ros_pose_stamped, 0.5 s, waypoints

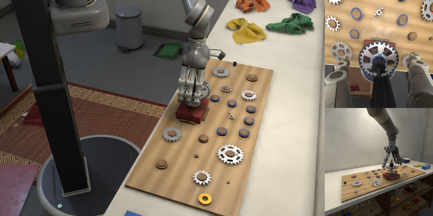R 435 -262 150, -1 -1 -100, -55 -83 1, 152, tips 0 -92 176, 30 90 180, 0 90 178, -30 91 178. Base. Camera 22 -1268 924, 21 74 -64, 96 -28 -1
pose: {position: {x: 0.4354, y: -0.2617, z: 0.1501}, orientation: {x: 0.957, y: -0.288, z: -0.003, w: 0.005}}
gripper: {position: 0.1523}
thumb: {thumb_x: 0.0000, thumb_y: -0.0925, thumb_z: 0.1761}
index: {index_x: 0.0303, index_y: 0.0900, index_z: 0.1802}
middle: {middle_x: 0.0000, middle_y: 0.0903, middle_z: 0.1781}
ring: {ring_x: -0.0303, ring_y: 0.0908, ring_z: 0.1782}
base: {forward: 0.0000, left: 0.0000, turn_left: 0.000}

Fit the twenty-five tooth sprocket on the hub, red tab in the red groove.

pose: {position: {x: 0.4407, y: -0.2535, z: 0.1894}, orientation: {x: 0.960, y: -0.279, z: -0.003, w: 0.004}}
gripper: {position: 0.1212}
thumb: {thumb_x: 0.0000, thumb_y: -0.0748, thumb_z: 0.1761}
index: {index_x: 0.0303, index_y: 0.0693, index_z: 0.1781}
middle: {middle_x: 0.0000, middle_y: 0.0673, middle_z: 0.1779}
ring: {ring_x: -0.0303, ring_y: 0.0683, ring_z: 0.1780}
